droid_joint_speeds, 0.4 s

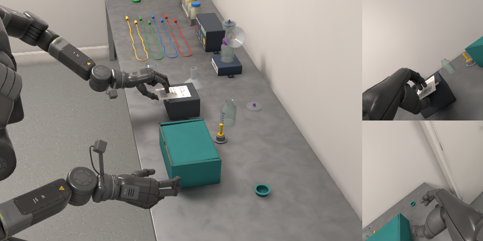R joints -47 45 12 132 -28 -28 149, 352 -348 168, 78 50 -38, 55 -84 0, 60, tips 15 10 125, 24 84 126, 6 84 125, -10 40 66, -22 39 59. L joints 45 45 -84 94 -42 -43 111, 559 165 79, 65 -14 -75, -73 15 -66, 26, tips 15 -26 124, 24 -67 125, 7 -67 125, -10 -40 66, -21 -39 60. Torso joints 372. Base. Camera -12 -1252 1009, 34 75 -57, 91 -41 0

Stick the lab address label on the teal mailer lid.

[0.00, 0.00, 0.00, 0.00, 0.00, 0.00, 0.00, 0.38, 0.000, 0.000, 0.000, 0.000, 0.000, 0.000, 0.000, 0.000, 0.000, 0.000, 0.000, 0.000, 0.000, 0.000, 0.000, 0.01, 0.03, -0.01, 0.05, 0.02, -0.02, -0.01, 0.87, 0.000, -0.012, 0.000, 0.000, 0.015, 0.000, 0.000, 0.013, 0.000, 0.000, 0.000, 0.000, 0.000, 0.000, 0.000, 0.000, 0.000, 0.000, 0.000]
